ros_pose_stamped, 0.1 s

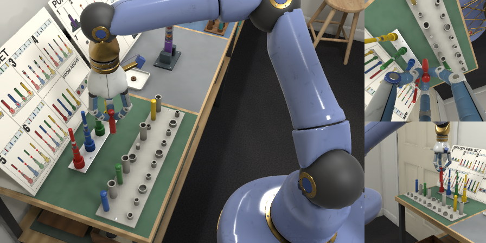R 550 -73 179, 1 0 -100, -50 86 -1, 11, tips 0 -13 146, 12 7 146, -12 6 146. Base. Camera 257 420 801, 15 -64 -75, -95 -31 7
pose: {position: {x: 0.5501, y: -0.0726, z: 0.1788}, orientation: {x: -0.261, y: 0.965, z: -0.003, w: 0.003}}
gripper: {position: 0.0109}
thumb: {thumb_x: 0.0000, thumb_y: -0.0126, thumb_z: 0.1458}
index: {index_x: 0.0123, index_y: 0.0072, index_z: 0.1463}
middle: {middle_x: -0.0119, middle_y: 0.0062, middle_z: 0.1462}
base: {forward: 0.0000, left: 0.0000, turn_left: 0.000}

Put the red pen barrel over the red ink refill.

pose: {position: {x: 0.5825, y: -0.0440, z: 0.2135}, orientation: {x: -0.261, y: 0.965, z: -0.004, w: 0.003}}
gripper: {position: 0.0000}
thumb: {thumb_x: 0.0000, thumb_y: -0.0055, thumb_z: 0.1422}
index: {index_x: 0.0013, index_y: 0.0009, index_z: 0.1402}
middle: {middle_x: -0.0016, middle_y: 0.0012, middle_z: 0.1405}
base: {forward: -0.0001, left: 0.0000, turn_left: 0.000}
